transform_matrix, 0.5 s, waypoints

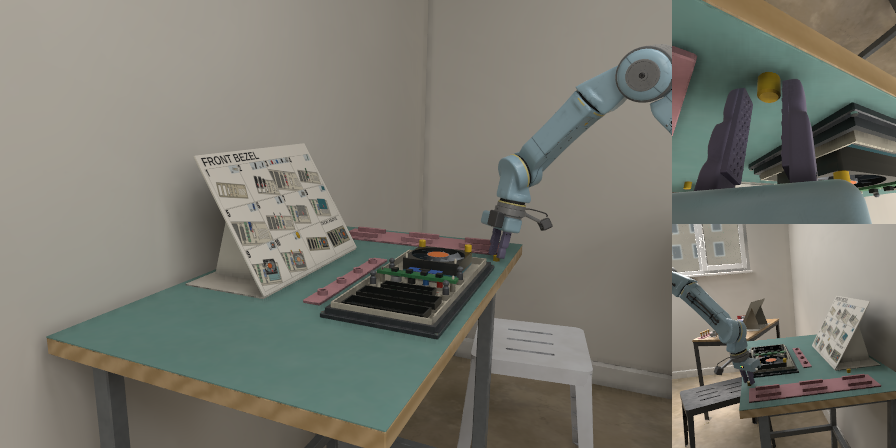R 593 -108 22, 15 14 -98, -71 71 -1, 22. Base. Camera 363 1166 352, 45 -87 -21, -89 -46 0
matrix: -0.692 -0.707 0.147 0.593 -0.693 0.707 0.139 -0.108 -0.202 -0.006 -0.979 0.022; gripper: 0.022
base: 0.000 0.000 0.000

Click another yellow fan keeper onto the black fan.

matrix: -0.695 -0.704 0.146 0.595 -0.689 0.710 0.147 -0.109 -0.207 0.001 -0.978 0.016; gripper: 0.000
